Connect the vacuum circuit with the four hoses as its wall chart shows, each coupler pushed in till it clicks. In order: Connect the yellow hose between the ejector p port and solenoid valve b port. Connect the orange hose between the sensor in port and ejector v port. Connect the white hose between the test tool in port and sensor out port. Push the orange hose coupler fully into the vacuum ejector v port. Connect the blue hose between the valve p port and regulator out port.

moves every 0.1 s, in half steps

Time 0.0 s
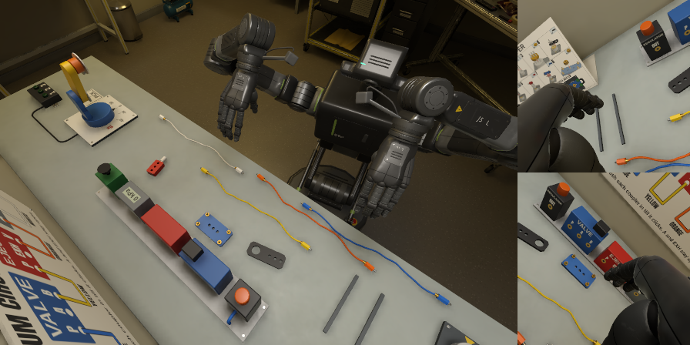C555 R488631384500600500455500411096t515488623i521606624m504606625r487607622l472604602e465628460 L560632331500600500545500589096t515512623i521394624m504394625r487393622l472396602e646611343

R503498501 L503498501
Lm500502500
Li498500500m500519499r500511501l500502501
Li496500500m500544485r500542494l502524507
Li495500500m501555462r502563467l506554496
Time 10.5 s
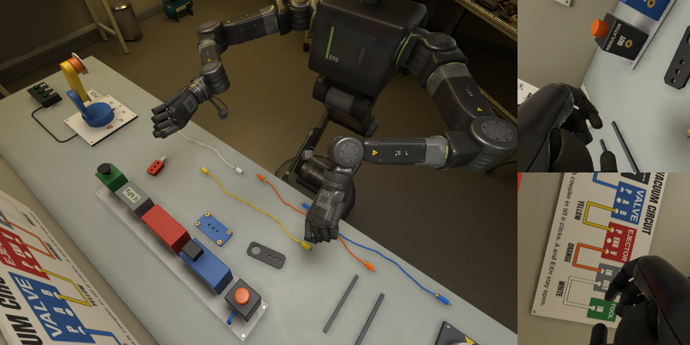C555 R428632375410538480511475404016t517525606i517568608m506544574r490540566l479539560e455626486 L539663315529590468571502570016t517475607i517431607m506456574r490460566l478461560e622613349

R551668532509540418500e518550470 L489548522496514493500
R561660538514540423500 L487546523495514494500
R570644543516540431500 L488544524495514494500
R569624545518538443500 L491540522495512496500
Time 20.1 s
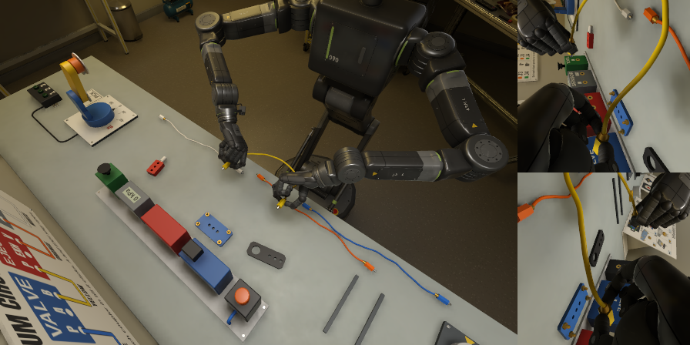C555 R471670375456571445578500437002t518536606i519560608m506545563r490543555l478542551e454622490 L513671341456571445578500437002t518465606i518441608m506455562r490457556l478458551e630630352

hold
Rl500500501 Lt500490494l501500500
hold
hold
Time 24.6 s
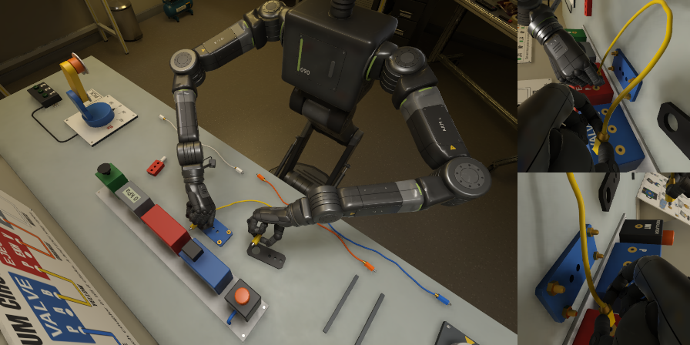C555 R448689333457571444579500439002t518535606i518560608m506545562r490543555l478543550e439631446 L496674316455571445578500437003t519465606i518441608m506455562r490457556l478458551e611629335

hold
hold
hold
R498498501501500497500
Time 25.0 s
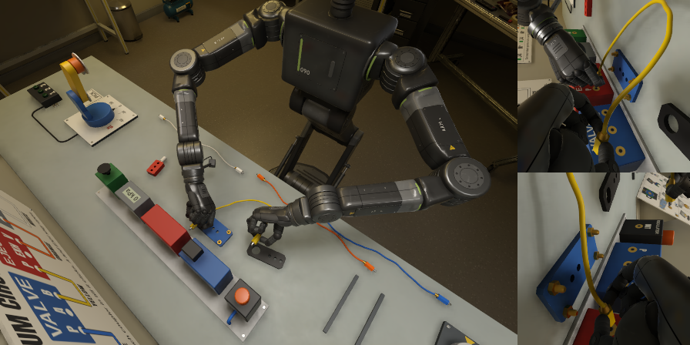C555 R448689333457571444579500439002t518535606i518560608m506545562r490543555l478543550e438631447 L495674316455571445578500437003t519465606i518441608m506455562r490457556l478458551e611629335

R495498498503500496500
R494496497
R495496494502500499500e505494488
R495496494
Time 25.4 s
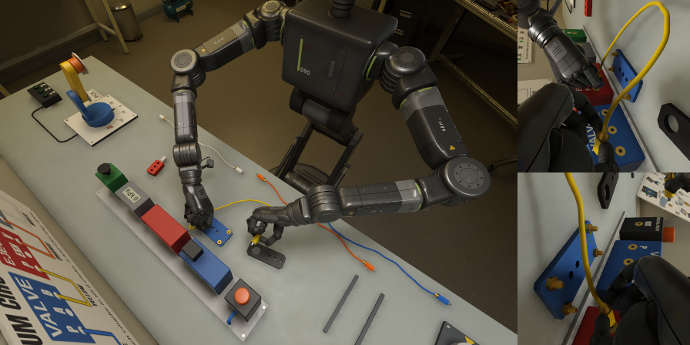C555 R447690332458573446579500439002t518535606i518560608m506545562r490543555l478543550e439630445 L495675316455571445578500437003t519465606i518441608m506455562r490457556l478458551e611629335

R493496495
R494498497496500505500
R493498499490500507500
R491496500485500510500
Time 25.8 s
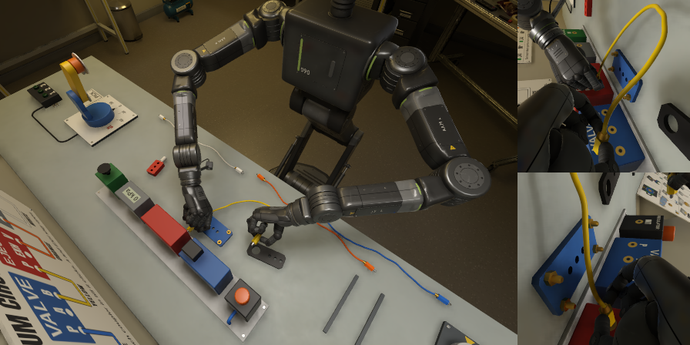C555 R446690331456569443579500439002t518535606i518560608m506545562r490543555l478543550e439630445 L496675316455571445578500437003t519465606i518441608m506455562r490457556l478458551e611629335

R490494498485500510500t502512493i502488494m500500501r500500501l501499501
R490496498490500507500t502514492i503486493
R489496497t502516491i503484491e500494496
R490496498t501518489i502482489
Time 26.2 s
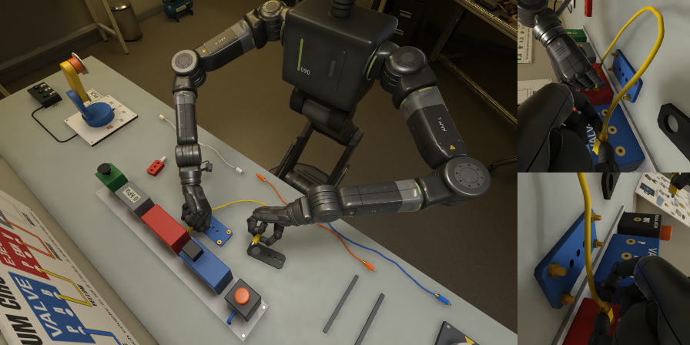C555 R444689330454565440579500439001t518536605i522560608m506545563r490543556l478542551e439631446 L496675316455571445578500437003t519465606i518441608m506455562r490457556l478458551e611629335

Rt502520488i500480487
Rt503522486i501478485
Ri504478484
R491494500498502501500
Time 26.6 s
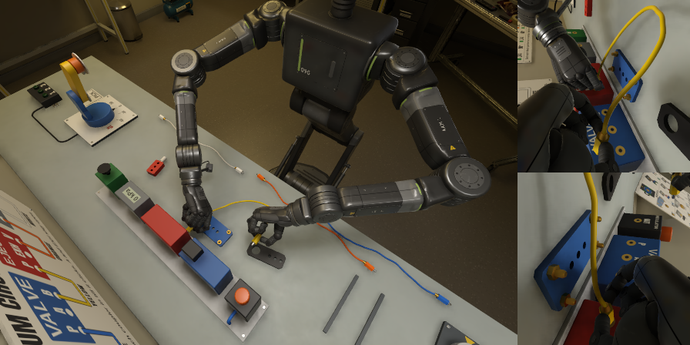C555 R445689330454565439580500439002t518536606i518560608m506545563r490543556l478542551e439631445 L496674316455571445578500437003t519465606i518441608m506455562r490457556l478458551e611629334

Rt503522485
hold
hold
R488494499
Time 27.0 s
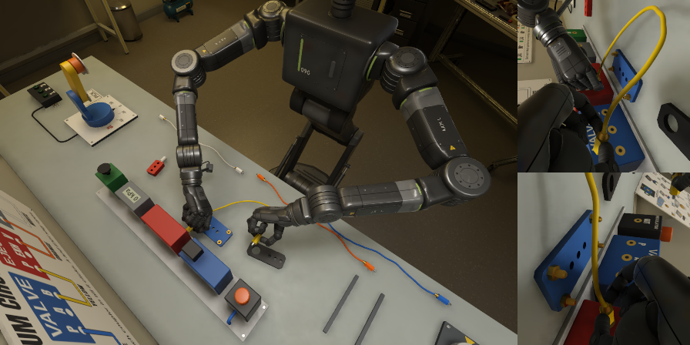C555 R445689330454564439579500439002t518536606i518560608m506545563r490543556l478542551e439631445 L496674316455571445578500437003t519465606i518441608m506455562r490457556l478458551e611629334

R487494496
R484492495
R481492494
R479494495 L498498501
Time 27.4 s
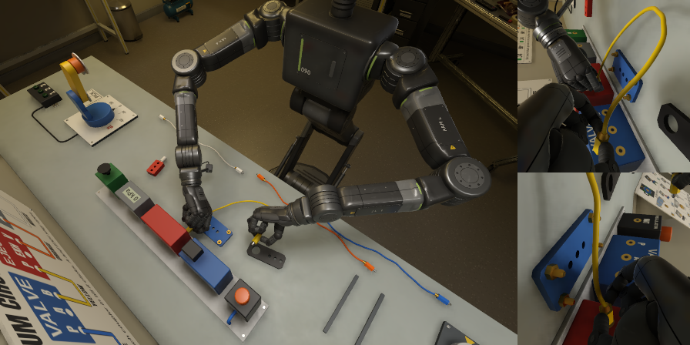C555 R445689329454565439580500440002t520536606i518560608m506545563r490543556l478542551e439630445 L496674316455571445578500437003t519465606i518441608m506455562r490457556l478458551e611629334

R478496493
R477496494
R476494492
hold
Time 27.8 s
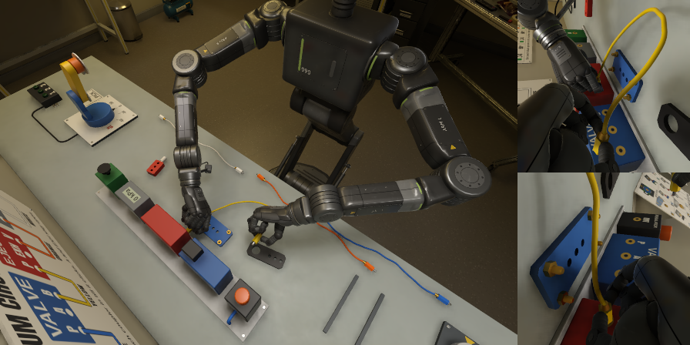C555 R444689329454564439580500440002t521536605i518561607m506545563r490543556l478542551e440630444 L496674316455571445578500437003t519465606i518441608m506455562r490457556l478458551e610629334

R478496493
hold
hold
hold
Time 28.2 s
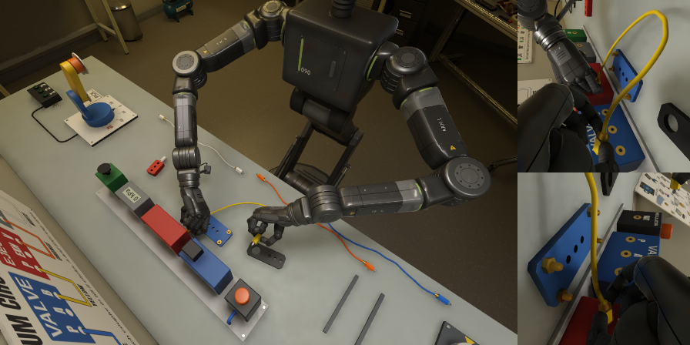C555 R444689328454564439580500440002t521536605i518561608m506545563r490543556l478542551e440631444 L496674316455571445578500437003t519465606i518441608m506455562r490457556l478458551e610629334

hold
Lt500488494
hold
hold
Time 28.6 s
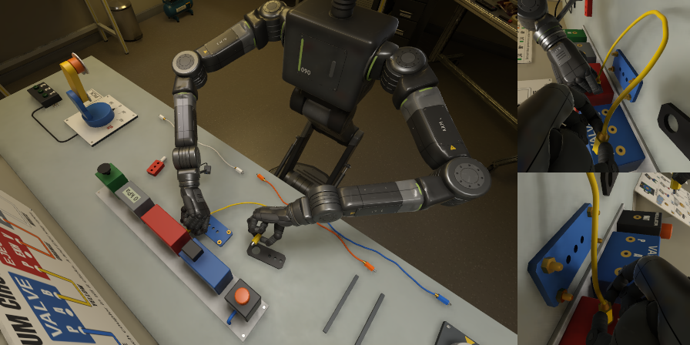C555 R444689328454564439580500439002t521536605i518561608m506545563r490543556l478542551e440631444 L496674316455571445578500437002t518465606i518441608m506455562r490457556l478458551e610629334

hold
R489498501
R496498505
R502500504
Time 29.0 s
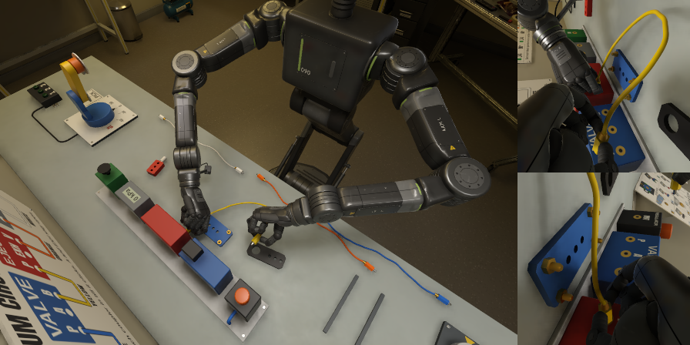C555 R444689328453564439579500439002t521536606i518561608m506545563r490543556l478542551e440630444 L496674316455571445578500437002t518465606i518441608m506455562r490457556l478458551e610629334

R505500506e499492498
R505500506
hold
hold
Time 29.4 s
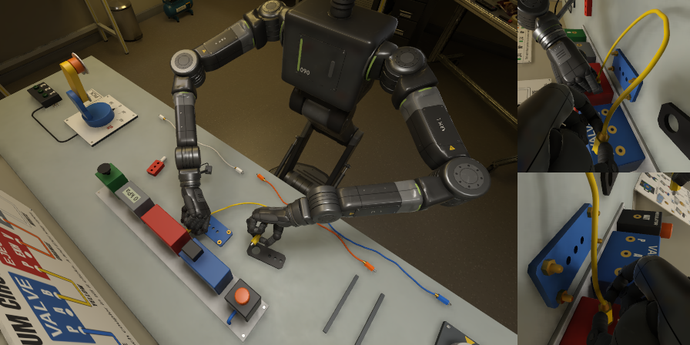C555 R444689328453564439579500439001t521536606i518561608m506545563r490543556l478542551e440629444 L495675316455571445578500437002t518465606i518441608m506455562r490457556l478458551e611629334

hold
hold
R502496504500500500500
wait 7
R503498505t500516490i504483489 L497498504
R505500504t500505498i501494498 L496500505
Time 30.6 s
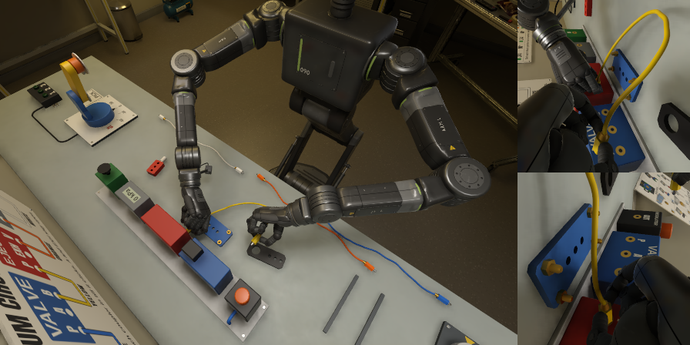C555 R444689328453564439579500439001t521536606i518560608m506545563r490543556l478542551e440629444 L495674316455571445578500437002t518465606i518441608m506455562r490457556l478458551e611629335

Rt500499500i500501500 L496500505
Rt500498500 L496500505
Rt500498500i499503500 L496500505
Rt501498500i500503500 L496502505
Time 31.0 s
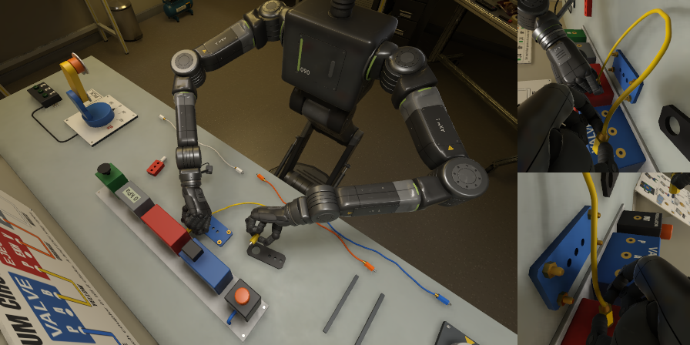C555 R444689328453564439579500439005t521534606i518562609m506545563r490543556l478542551e440630444 L494675316455571445578500437002t518465606i518441608m506455562r490457556l478458551e610629334

R501496502t500494500i500506499m500499502r500499502l500499501 L496502505
R502492504t498491500i500506499m500499506r500498504l500499504 L496500505
R504474507t497493500r500499503l500499503 L496500505
R502454517500500500500t497497500m500500506r500499506l501499505 L494500505
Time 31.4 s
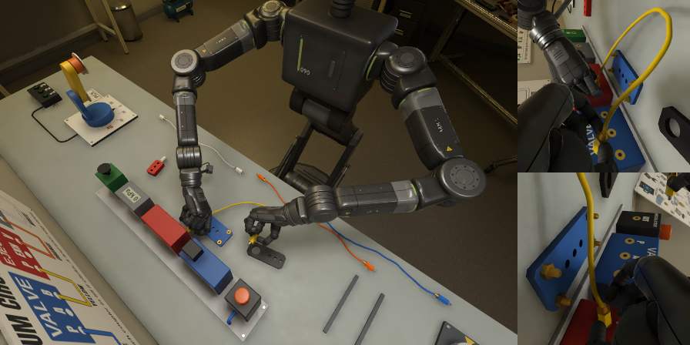C555 R445688329453564439579500439015t519526606i518569608m506544568r490541559l478540554e439629444 L494676317455571445578500437002t518465606i518441608m506455562r490457556l478458551e609630334

R496442545502500499500m500500506 L487504509
R485444575504502495500r500499505l500500503 L475510513502502499500
R475456599504502495500r500500502l500500502 L447524523504502498500
R468470611506502495500m500500501r500500502 L419540535503502496500
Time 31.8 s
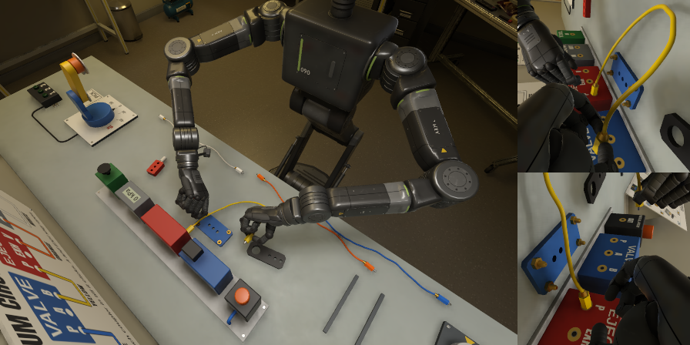C555 R443679338453566441579500438016t517526606i518569608m506544573r490540564l478540558e433624456 L490677318455571446577500436002t518465606i518441608m506455562r490457556l478458551e604632334

R465480615506502495500 L400550543504502495500
R466482612506502495500l501500501e476466601 L400550538504504495500t501486492i502513493
R475486594506502495500 L413538518t502484490i503515491
R482488570 L430524496t502482488i504517489
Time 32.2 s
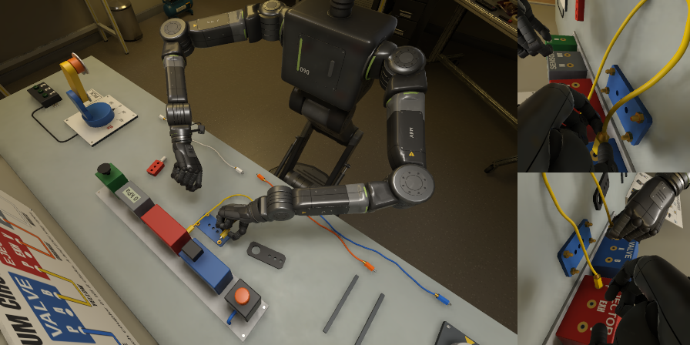C555 R437675359455569443578500437016t517526606i518569608m506544574r490540566l479540559e428619475 L472687325456574449576500435002t518465606i518441608m506455562r490457556l478458551e585638336

R492494540l500499501 L452510477t502479487i504519488
L471500475t503477485i505521486
R504496503503500501500 L486496482t503478485
Lt502482488i503517489m500500499r500499499l500500499
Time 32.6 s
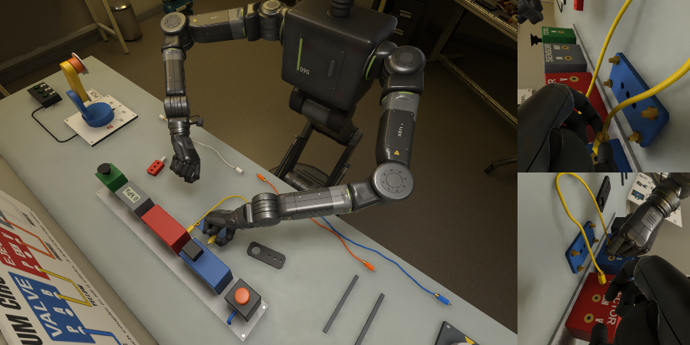C555 R435675366455570445577500437016t517526606i518569608m506544574r490540566l479539560e427618480 L463689321456574449576500435002t518465607i518441608m506455562r490457556l478458551e576638338

L502498499t502486492i503513493r500499498
R503498501 Lt501489494i502511494
Lt501489494
Lm500500501r500500501
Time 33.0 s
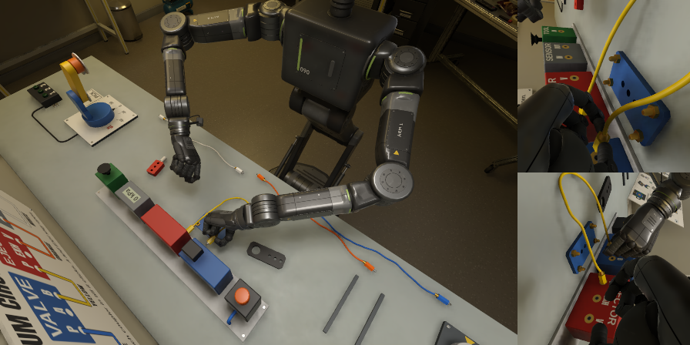C555 R435674366455571445577500437016t517526606i518569608m506544574r490540566l479539560e427618480 L463689321456574449576500435002t517465606i520441608m506455561r490456555l477458550e576638338

hold
R502498499 L506498499
hold
hold
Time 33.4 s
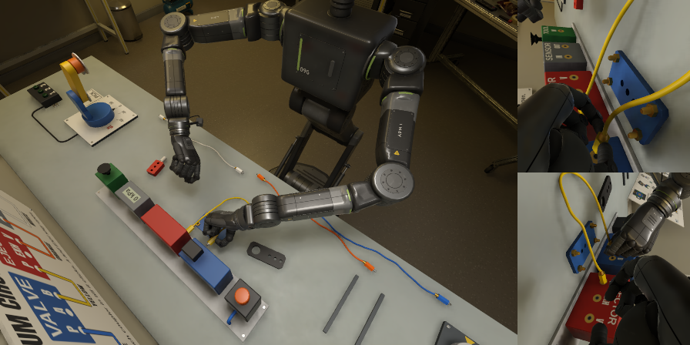C555 R435675366455571445577500437016t517526606i518569608m506544574r490540566l479539560e427618480 L463690321456574449576500435002t517465606i519441608m506455562r490456556l477458550e577638338

hold
L499496498500494500500
L496496497500490500500
L495496494
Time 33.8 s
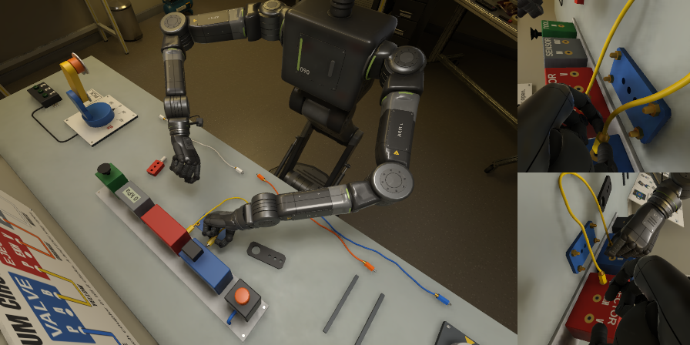C555 R435675365455571445577500437016t517526606i518569608m506544574r490540566l479539560e427618480 L463689320458574448578500438002t517465606i519441608m506455562r490456556l477458550e576638338

L495496494
L497496490
L498496492
L500498491494498505500
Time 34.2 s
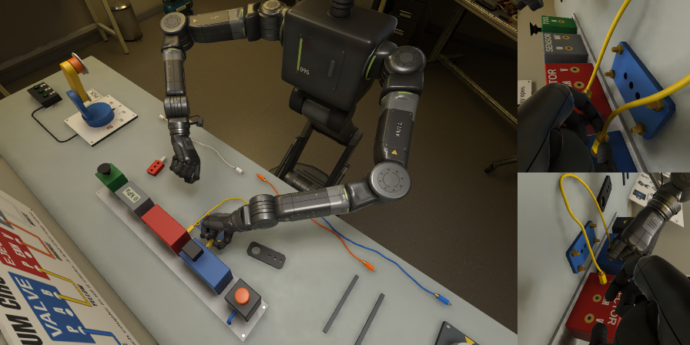C555 R435675365455571445577500437016t517526606i518569608m506544574r490540566l479539560e427618480 L462689318459574447579500438002t517465606i519441608m506455562r490456556l477458550e575638339

L499496494488500511500e506502499
L500498491484500513500t503486492i502513492l501500501
L501494488484500513500t503484491i502515491
R504498498 L501496488489498508500t503482489i502517489
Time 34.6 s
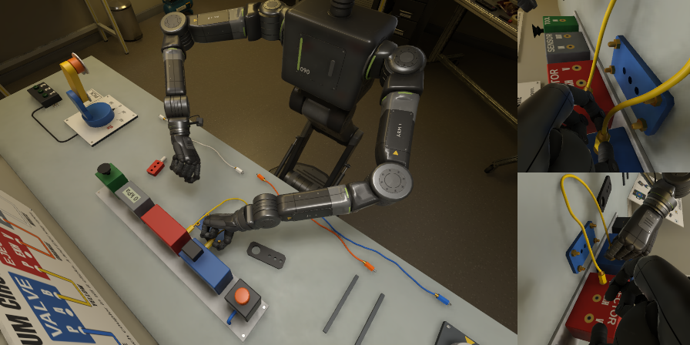C555 R435674366455571445577500437016t517526606i518569608m506544574r490540566l479539560e427618480 L461689317453566441578500438002t518465606i521441608m506455562r490456556l478458551e576639339

L501496488t503480488i501519487
Lt503478486i503521485
L502496487t502477485i505522485
hold
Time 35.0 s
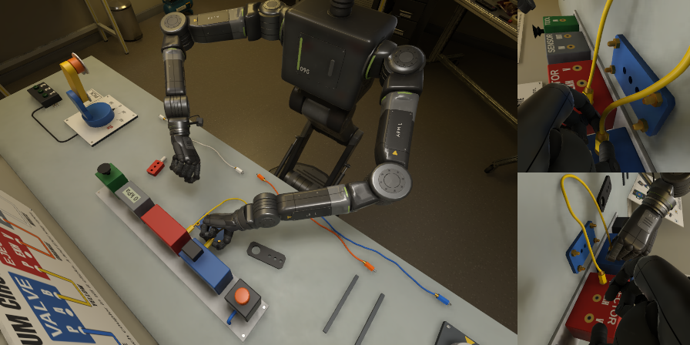C555 R435674366455571445577500437016t517526606i518569608m506544574r490540566l479539560e427618479 L460689318453565440578500438002t520465606i518440608m506455562r490456556l478458551e576640339

hold
L501498484500500500500
L500498482500502500500
L500498478
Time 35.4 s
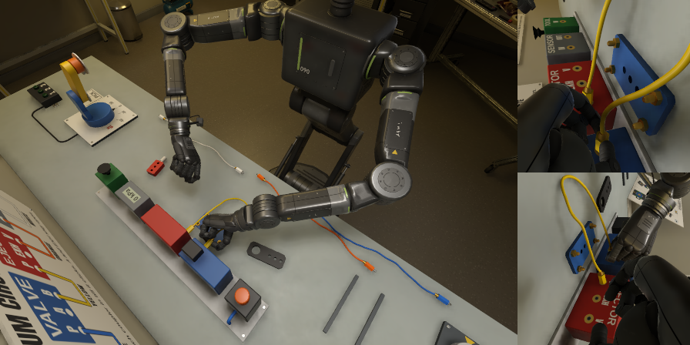C555 R435674366455571445577500437016t517526606i518569608m506544574r490540566l479539560e427618479 L460689317452565441577500437002t520465606i518440608m506455562r490456556l478458551e576639339

L500498478
L499498476
L499500476498498501500
R501500497 L500498473
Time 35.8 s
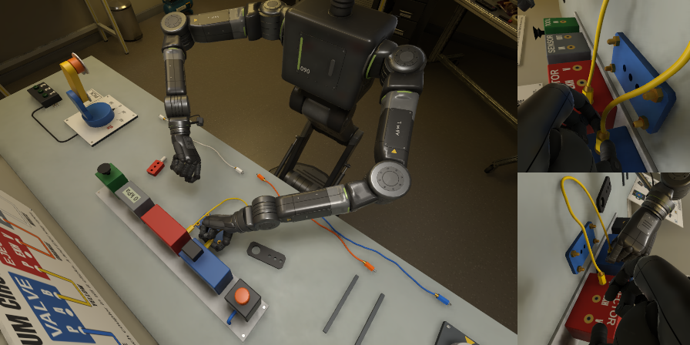C555 R435674366455571445577500437016t517526606i518569608m506544574r490540566l479539560e427618479 L460689317451565441577500436002t522464606i518440608m506455562r490456556l478458551e575639339

L498498474
hold
L500498478
hold
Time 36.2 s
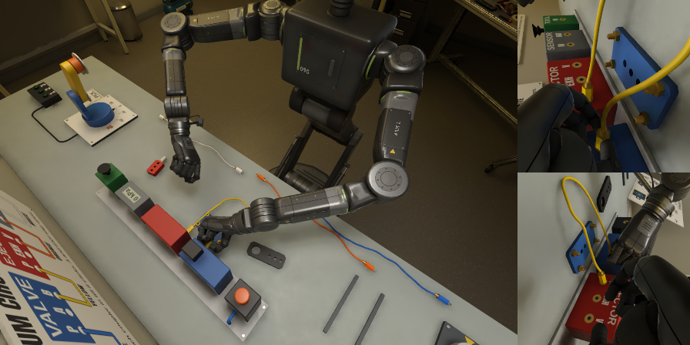C555 R435674366455571445577500437016t517526606i518569608m506544574r490540566l479539560e427618479 L459689315451565441577500436001t522464606i518440608m506455562r490456556l478458551e574639339

hold
L503498489
L504500495
L504502500
L505502504i505523483
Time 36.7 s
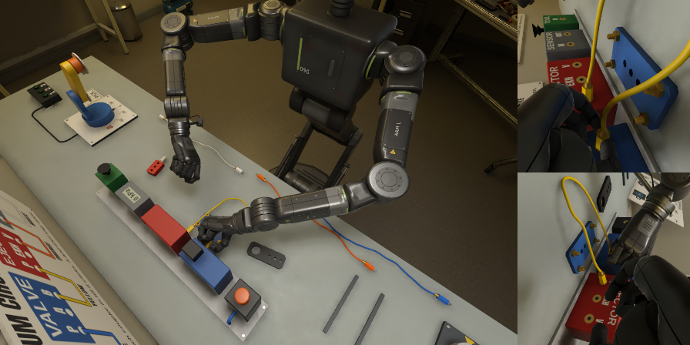C555 R435675365455571445577500437016t517526606i518569608m506544574r490540566l479539560e427618479 L459689315451564441577500437001t521464606i518440609m506455562r490456556l478458551e575639339

hold
L506502503
hold
hold
